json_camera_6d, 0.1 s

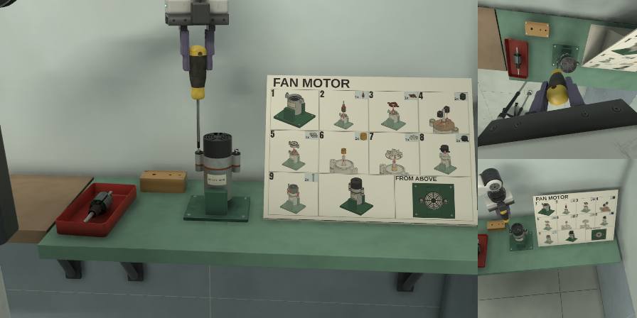R -79 -181 985, -1 94 34, 97 -8 25, 32. Camera 472, 0 -94 -34
{"arm": {"position": [-0.079, -0.181, 0.985], "rotation": [-0.261, -0.331, 0.907, 0.965, -0.078, 0.249], "gripper": 0.032}}

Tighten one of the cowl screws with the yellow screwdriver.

{"arm": {"position": [-0.077, -0.181, 0.985], "rotation": [-0.708, -0.246, 0.662, 0.706, -0.235, 0.668], "gripper": 0.023}}
